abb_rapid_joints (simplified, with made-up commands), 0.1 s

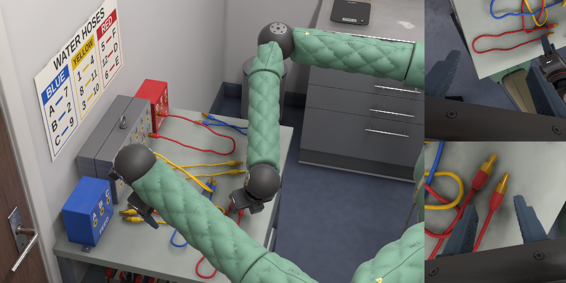R joints 94 8 -104 106 77 -101 154, 644 130 42, 26 -39 -88, -83 -56 0, 44. L joints 98 57 -88 91 -64 95 -171, 800 370 243, -17 -34 -93, -42 -82 38, 80. Torso joints 628. Base. Camera 501 1300 1238, 15 -76 -63, -98 -20 1
T_ROB_R: MoveAbsJ [94.3,7.6,-104.5,106.3,77.5,-100.5,154.5], v10, fine, tool0;
T_ROB_R: g_MoveTo 44.2;
T_ROB_L: MoveAbsJ [97.6,57.3,-88.1,90.6,-64.1,94.7,-171.0], v10, fine, tool0;
T_ROB_L: g_MoveTo 80.3;
Set_torso [627.7];
Set_base [0.0,0.0,0.0];

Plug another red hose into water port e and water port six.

T_ROB_R: MoveAbsJ [93.1,8.1,-105.9,105.9,75.5,-99.8,154.1], v200, fine, tool0;
Set_base [0.0,0.1,0.0];
